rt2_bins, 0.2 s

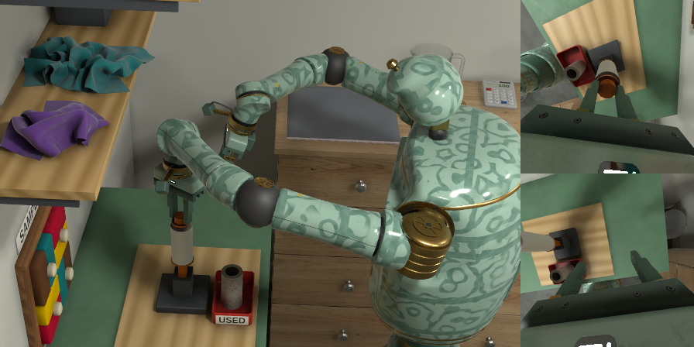R 551 -120 262, 33 8 -94, 24 -97 0, 80. L 587 85 261, 0 1 -100, 94 -34 -1, 30. Base. Camera 64 1539 1481, 19 -79 -58, -97 -25 3

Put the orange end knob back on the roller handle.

0 128 128 128 128 128 128 69 128 128 128 127 130 43 252 128 128 128
